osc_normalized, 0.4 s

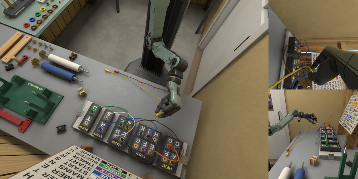R 565 286 166, 76 -32 -56, 56 77 32, 1, tips 20 41 149, 21 69 150, 8 53 78, -13 51 69. Base. Camera 789 249 852, -36 -19 -91, -50 86 2

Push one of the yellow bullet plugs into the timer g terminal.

[0.209, -0.115, -0.010, 0.046, -0.099, -0.441, 1.00, 0.000, 0.000, 0.000, 0.000, 0.000, 0.000, 0.000, 0.000, 0.000, 0.000, 0.000, 0.000, 0.000, 0.000, 0.000]
